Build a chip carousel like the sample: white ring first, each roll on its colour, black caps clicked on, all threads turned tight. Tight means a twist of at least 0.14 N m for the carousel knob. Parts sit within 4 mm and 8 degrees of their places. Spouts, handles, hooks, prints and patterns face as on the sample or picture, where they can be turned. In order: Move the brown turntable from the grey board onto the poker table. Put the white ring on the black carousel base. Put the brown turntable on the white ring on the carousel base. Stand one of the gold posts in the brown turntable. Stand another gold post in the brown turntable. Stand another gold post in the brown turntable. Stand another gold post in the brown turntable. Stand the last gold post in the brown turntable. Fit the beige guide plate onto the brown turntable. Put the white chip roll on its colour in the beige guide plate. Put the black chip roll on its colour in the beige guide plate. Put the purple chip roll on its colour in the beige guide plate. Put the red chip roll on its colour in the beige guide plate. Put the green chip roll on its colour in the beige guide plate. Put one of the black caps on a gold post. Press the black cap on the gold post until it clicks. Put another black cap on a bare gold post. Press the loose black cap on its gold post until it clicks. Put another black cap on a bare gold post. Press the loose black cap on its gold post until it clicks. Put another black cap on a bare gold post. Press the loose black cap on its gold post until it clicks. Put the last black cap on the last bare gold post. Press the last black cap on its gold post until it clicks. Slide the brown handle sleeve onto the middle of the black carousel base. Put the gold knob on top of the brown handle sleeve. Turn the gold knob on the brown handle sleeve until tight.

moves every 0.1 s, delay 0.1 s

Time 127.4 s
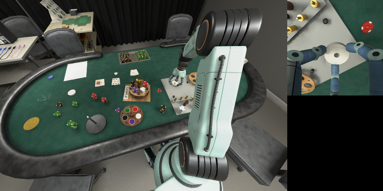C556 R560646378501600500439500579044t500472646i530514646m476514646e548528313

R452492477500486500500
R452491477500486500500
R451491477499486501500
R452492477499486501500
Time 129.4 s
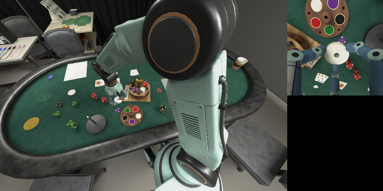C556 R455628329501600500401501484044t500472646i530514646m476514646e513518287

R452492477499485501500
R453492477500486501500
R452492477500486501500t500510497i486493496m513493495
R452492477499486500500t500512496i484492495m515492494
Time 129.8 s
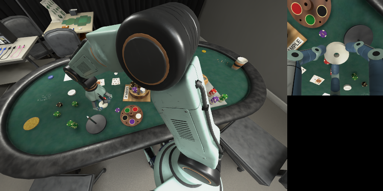C556 R434624319501600500407500463044t500472646i531513646m476514646e503523285

R454493477499486500500i483491494m516491494
R459494480500489501500m515491494
R466497484500492501500i484492494m514491494
R476500488t500510497i485492495m513492495
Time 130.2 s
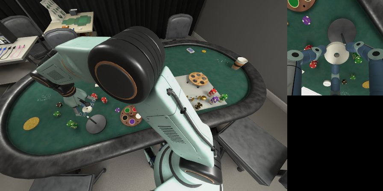C556 R416622310501600500414501448043t500472646i531514646m476514646e492530283

R485503492500498501500i486493495
R493502497m512493495
Rt500509497i487493496
Ri488494496m511493496
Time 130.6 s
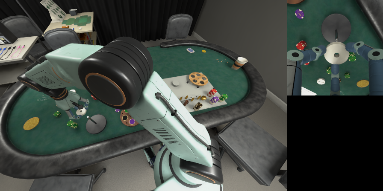C556 R412622308500600500415500447044t500472646i531514646m476514646e489532283

R500500500t500508497m511494496
R500502500i489494496m510494496
R500510499
R501519499
R501525499500500499500t500509497i488494496m511493496
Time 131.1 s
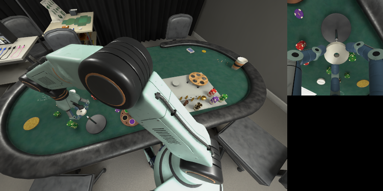C556 R412624308500600500415500447044t500472646i531514646m476514646e488532283

R500526499i487493496m512493495
R500523499501500500500t500510497
R501518499
R500515499
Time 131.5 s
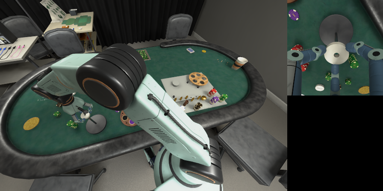C556 R412636308501600500415501447044t500472646i530514646m476514646e485536284

R500513500
R500512500t500509497i488494497m511493496
R500510500t500508497i489494497
R500506500m510494496
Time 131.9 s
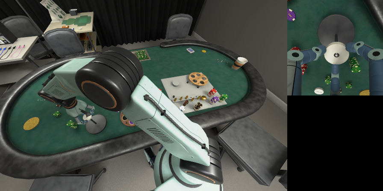C556 R412641307501600500415501447044t500472646i531514646m476514646e483538284

hold
Ri490494497
hold
R500502500
R500510500i489494496
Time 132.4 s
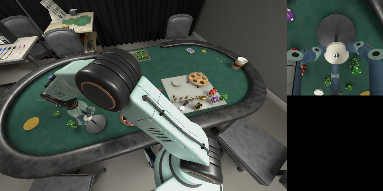C556 R412642307501600500415501447044t500472646i531514646m476514647e483538284

R500519500
R500527500
R500531500
R501531500
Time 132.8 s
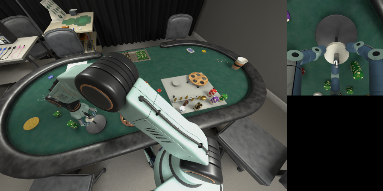C556 R412650307501600500415501447044t500472646i531514646m476514647e481541285

R501529500t500509497i488494496m511493495
R500521500
R500515499
R500507500t500510497i488493496
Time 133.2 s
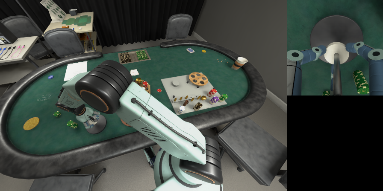C556 R412662308501600500415501447044t500472646i530514646m476514646e477548287

Ri487492496m512493496
R500500500m512493495
hold
Rt500507497i491495497m509494496
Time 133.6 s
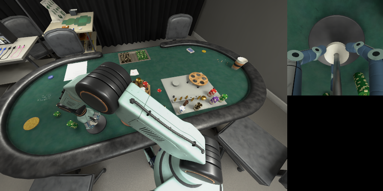C556 R412664308501600501415501447044t500472646i530514646m476514646e476548287

Rt500502499i497498499m503498499
Rt500499500i501501500m499501500
Rt500497500i503502500m497502500
Rt500495500i504502500m496503500
Rt500490500i507506500m491505500
Rt500492500i503504500m493504500
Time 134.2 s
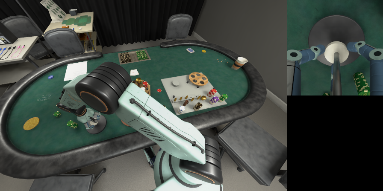C556 R412664307501600500415501447050t500468646i533515646m473516646e476548287

Rt500496500i499502500
R500499500t500499500
R501489500i497500500
R504479501t500505500i496499500m504498500
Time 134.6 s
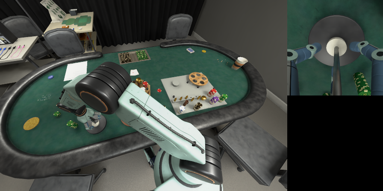C556 R412663307501600500415501447062t500461646i535519646m466519646e477547287

R517475504500497500500i496499500
R530478508500493500500i496498500m504498500
R540485511500488500500t500502500i497498500m503498500
R544493512499483500500t500510497i487492496m513492496
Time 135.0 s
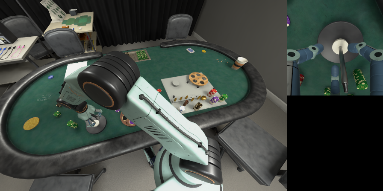C556 R421653310500600501419501441053t500466646i531518646m470517646e487536287

R544498512499482500500t500503499i496498499m504497499
R544499511500482499500t500498501i501501501m498501501
R544499511500482499500t500495502
R544500511500482500500
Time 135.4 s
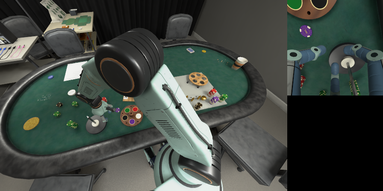C556 R438652314500600500436500423042t500470645i525515645m475514645e495530289

R545500512500482500500
R544500512500482499500
R544501512500482499500
R542503511500483499500
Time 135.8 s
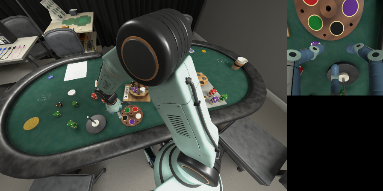C556 R460652319500600500462500407050t500467647i528517647m471516647e508523290

R537507509500487499500
R530511507500492500500
R519513505500496500500
R510513503
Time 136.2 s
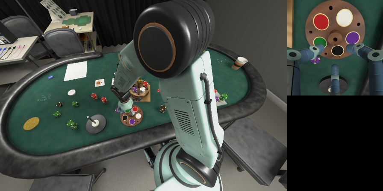C556 R475656323499600500478500402050t500467647i529517647m471516647e512522293

hold
R501503500
hold
hold
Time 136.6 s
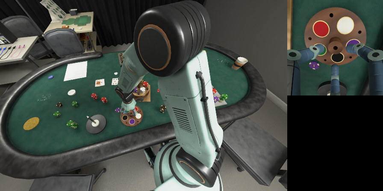C556 R476659323500600500479500402050t500467647i529517647m471516647e511523294

R500509499
R500518499
R500521500
R500519500
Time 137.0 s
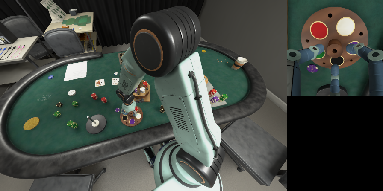C556 R476665323500600500478500402050t500467647i529517647m471516647e508526297

R500516500
R500513500
R500508500
hold
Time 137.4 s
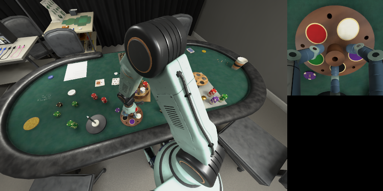C556 R476670323500600500478500402050t500467647i529517647m471516647e506530300

hold
Rt500506500i495497500m506497500
Rt500512500i490494500m511494500
Rt500512500i490494500m511494500
Rt500504499i495497498m506497498
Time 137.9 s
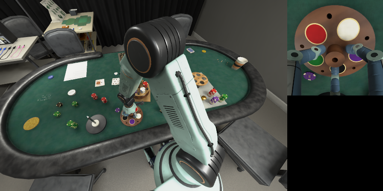C556 R476670323500600500478500402036t500475647i523513647m477513647e505530300

Rt500512494i484491492m517490491
Rt500523486i471483480m530482479
R500499500t500530482i465480473m535479472
R500493500t500523488i471483481m530483480
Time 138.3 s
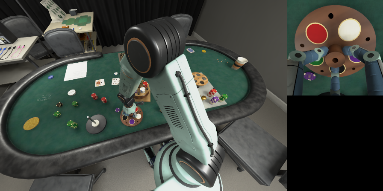C556 R476670323500600500478500402030t500477645i520512645m480512646e505530300

R500487500t500519491i476485485m526485484
R500482500
R500478500
R500479500t500523488i472483482m530483480
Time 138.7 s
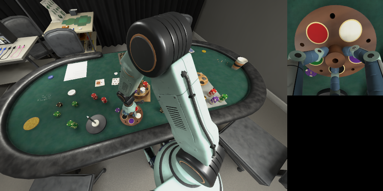C556 R477665323500600500478500402030t500477645i520512645m480511646e509525296

R500485500t500526485i469481478m533482476
R500492500t500528483i466479474m536480472
Rm536480473
Rt500528484
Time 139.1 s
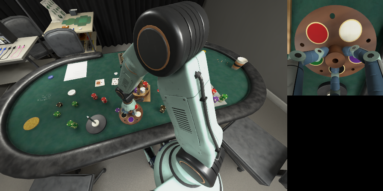C556 R477659323500600500478500402030t500478645i520512645m480512646e511523294

hold
R500498500
R499489500
R497479499
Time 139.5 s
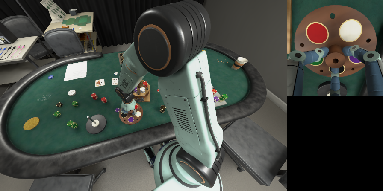C556 R476657323500600500478500402030t500478645i520512645m480512646e512522293

R488471497500502500500
R476466494500505500500
R466470491500510500500
R459476489500514500500
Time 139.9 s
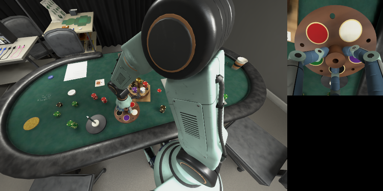C556 R467644321500600501471500404030t500478645i520512645m480512646e515518287

R454480488500516500500
R453483488500517500500
R454485488500517501500
R453484488500517501500
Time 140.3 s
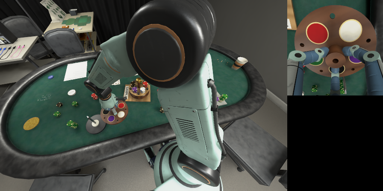C556 R447636316500600501448501415030t500478645i520512645m480512646e507520285

R454484488499517501500
R453484487500517501500
R455486488500517501500
R456487488500516501500
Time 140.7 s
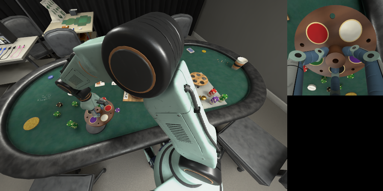C556 R427629310500600501428500431030t500478645i520512645m480512646e498525283

R462492490500512501500
R469497492500508501500
R479503494
R489507497
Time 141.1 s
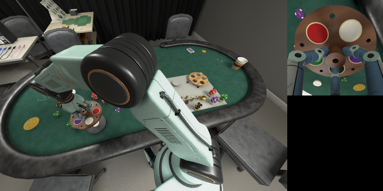C556 R413628307499600501419500441030t500478645i520512645m480512646e489531282

R496505499
hold
R500500500
hold
R500501500
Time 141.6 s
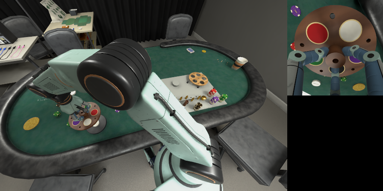C556 R412629307499600501419500441030t500478645i520512645m480512646e488532282

R500506500
R500512500
R500514500
R500513500500501500500
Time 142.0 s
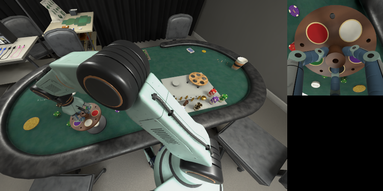C556 R412633307499600501419499441030t500478645i520512645m480512646e487534283

R501512500
R501510500
R500506500
hold
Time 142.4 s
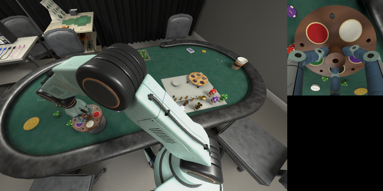C556 R412638307499600501419500441030t500478645i520512645m480512646e486535283

hold
hold
R500509500
R500519500
R500526500
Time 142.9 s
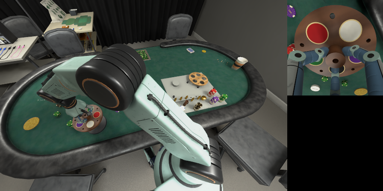C556 R412640307499600501419500441030t500478645i520512645m480512646e484537284

R500530500
R500531500
R500531500t500527485i467478475m536479472
R500525500
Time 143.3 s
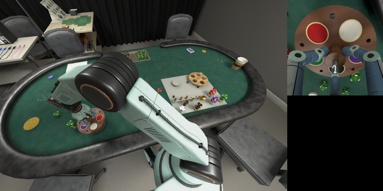C556 R412654307499600501419500441030t500478645i520512645m480512646e480543286

R501520500
R501514500
R500511499
R500509499
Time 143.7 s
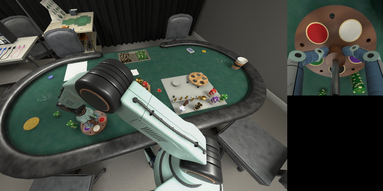C556 R412662307499600501419500441030t500478645i520512645m480512646e478546287

R500507500
R500504500
R500502500
hold
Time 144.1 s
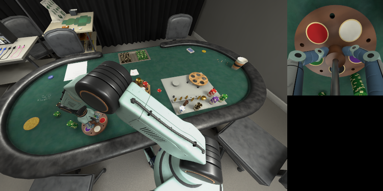C556 R412664307499600501419499441031t500477646i520512645m480512646e477547287

hold
Rt500515494i481488490m520488489
Rt500501500i499500500m501500500
Rt500498500i502501500m498501500
Rt500496500i503502500m497502500
Rt500494500i505502500m495503500
Rt500493500i506503500m494503500
Rt500495501i504502501m496502501
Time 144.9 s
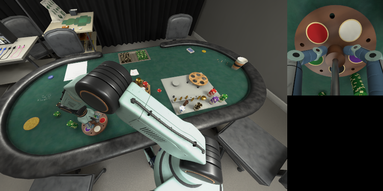C556 R412664307499600501419499441039t500473646i523514646m476514646e477547287

hold
R500496500
R500484500
R500468500t500511500i491494500m505497500
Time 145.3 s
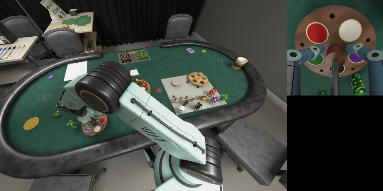C556 R412662307499600501419500441048t500468647i527516646m472516647e478546287

R500453500
R503448501t500506500i496497500m506497500
R508447503t500503500i496498500m506497500
R522459507t500502499i498499499m503498499
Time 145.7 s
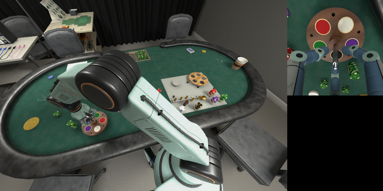C556 R413642307499600501419499441032t500477647i521512647m477513647e486535284

R539476513t500508497i490495496m509495496
R550491516t500501500i499500500m502499500
R553502517
R553506517
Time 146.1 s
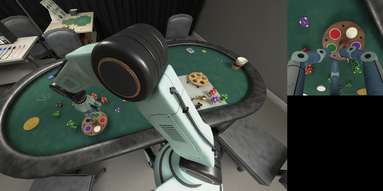C556 R430634312498600501419499441022t500481646i516509645m483510646e500524284

R554507518i502501501
R553507517t500499500
R553507517
R553507517
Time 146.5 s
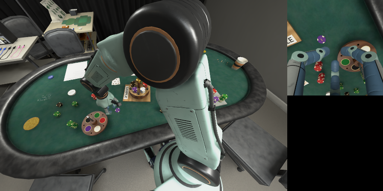C556 R451637319498600501419499441026t500479647i518511647m481511647e510519285

R553507517
R554507517
R554507517500501499500
R553507517
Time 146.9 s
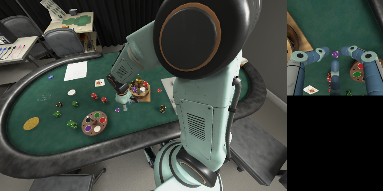C556 R477640327498600501419499442027t500479646i518511647m481511647e523515286

R553507517
R553507517500500499500
R553507517
R554507518
